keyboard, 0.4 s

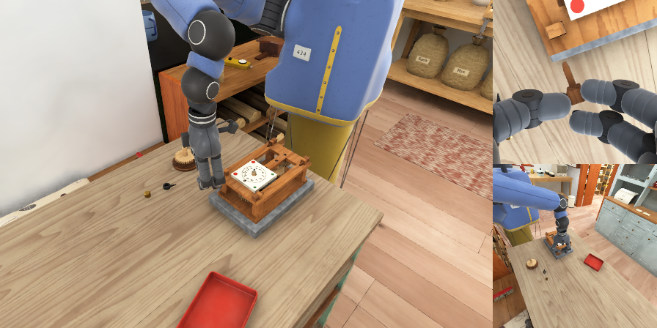R -82 561 583, 0 100 0, 39 0 -92, 3, tips 0 -15 159, 15 14 161, -15 6 158. Base. Camera 687, 2 65 76, 100 -4 0

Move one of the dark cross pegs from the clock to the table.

> a67 f24 s51 x3
